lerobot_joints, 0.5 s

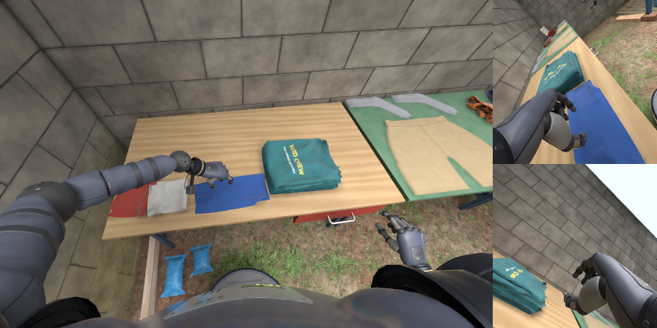R joints -47 17 30 92 -9 50 40, 284 -460 992, 86 4 -50, 50 2 86, 21, tips 15 22 124, 15 73 125, 7 44 74, -10 40 66, -21 39 60. L joints 56 32 -91 77 99 -34 -53, 506 62 909, 1 -6 -100, -17 98 -6, 30, tips 15 -17 125, 15 -79 125, 6 -44 74, -10 -40 66, -22 -39 59. Torso joints 896. Base. Head -5 55. Camera 122 -7 1597, 57 -5 -82, -9 -100 0
{"right_j1.pos": -47.2, "right_j2.pos": 17.3, "right_j3.pos": 29.9, "right_j4.pos": 92.1, "right_j5.pos": -8.8, "right_j6.pos": 50.3, "right_j7.pos": 40.1, "right_grip.pos": 22, "right_thumb_x.pos": 15.3, "right_thumb_y.pos": 21.6, "right_thumb_z.pos": 124.1, "right_index_x.pos": 15.4, "right_index_y.pos": 72.5, "right_index_z.pos": 125.2, "right_middle_x.pos": 6.5, "right_middle_y.pos": 43.6, "right_middle_z.pos": 74.2, "right_ring_x.pos": -9.7, "right_ring_y.pos": 40.1, "right_ring_z.pos": 65.7, "right_little_x.pos": -21.1, "right_little_y.pos": 39.1, "right_little_z.pos": 59.6, "left_j1.pos": 55.7, "left_j2.pos": 32.2, "left_j3.pos": -91.1, "left_j4.pos": 77.0, "left_j5.pos": 99.3, "left_j6.pos": -33.6, "left_j7.pos": -53.3, "left_grip.pos": 31, "left_thumb_x.pos": 14.8, "left_thumb_y.pos": -17.0, "left_thumb_z.pos": 124.5, "left_index_x.pos": 14.8, "left_index_y.pos": -79.4, "left_index_z.pos": 125.5, "left_middle_x.pos": 6.4, "left_middle_y.pos": -44.0, "left_middle_z.pos": 74.3, "left_ring_x.pos": -9.8, "left_ring_y.pos": -40.0, "left_ring_z.pos": 65.9, "left_little_x.pos": -21.6, "left_little_y.pos": -39.4, "left_little_z.pos": 59.3, "t1.pos": 896.4, "forward.pos": 0.0, "left.pos": 0.0, "turn_left.pos": 0.0, "pan.pos": -5.0, "tilt.pos": 55.0}

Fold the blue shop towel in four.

{"right_j1.pos": -47.2, "right_j2.pos": 17.3, "right_j3.pos": 29.9, "right_j4.pos": 92.1, "right_j5.pos": -8.8, "right_j6.pos": 50.3, "right_j7.pos": 40.0, "right_grip.pos": 22, "right_thumb_x.pos": 15.1, "right_thumb_y.pos": 21.1, "right_thumb_z.pos": 124.1, "right_index_x.pos": 15.3, "right_index_y.pos": 73.3, "right_index_z.pos": 125.7, "right_middle_x.pos": 6.5, "right_middle_y.pos": 43.8, "right_middle_z.pos": 73.4, "right_ring_x.pos": -9.7, "right_ring_y.pos": 40.2, "right_ring_z.pos": 65.7, "right_little_x.pos": -20.9, "right_little_y.pos": 39.0, "right_little_z.pos": 59.7, "left_j1.pos": 53.9, "left_j2.pos": 25.8, "left_j3.pos": -94.0, "left_j4.pos": 74.1, "left_j5.pos": 93.7, "left_j6.pos": -31.5, "left_j7.pos": -49.1, "left_grip.pos": 12, "left_thumb_x.pos": 16.2, "left_thumb_y.pos": -30.5, "left_thumb_z.pos": 122.1, "left_index_x.pos": 16.4, "left_index_y.pos": -62.1, "left_index_z.pos": 122.9, "left_middle_x.pos": 6.4, "left_middle_y.pos": -43.2, "left_middle_z.pos": 72.7, "left_ring_x.pos": -9.8, "left_ring_y.pos": -40.0, "left_ring_z.pos": 64.6, "left_little_x.pos": -21.0, "left_little_y.pos": -39.4, "left_little_z.pos": 57.8, "t1.pos": 896.3, "forward.pos": 0.0, "left.pos": 0.0, "turn_left.pos": 0.0, "pan.pos": -4.9, "tilt.pos": 55.0}
